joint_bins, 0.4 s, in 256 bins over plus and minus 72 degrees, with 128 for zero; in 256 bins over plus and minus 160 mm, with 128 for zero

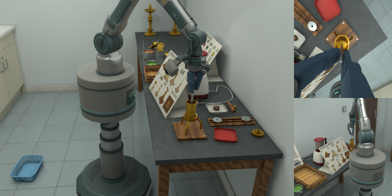R joints 18 30 105 0 46 -161, 536 -167 245, -1 1 -100, -62 -79 0, 9. Torso joints 232. Base. Camera 699 -1405 825, -27 85 -45, 95 30 -1

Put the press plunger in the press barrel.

128 134 130 128 120 128 0 128 128 128 128
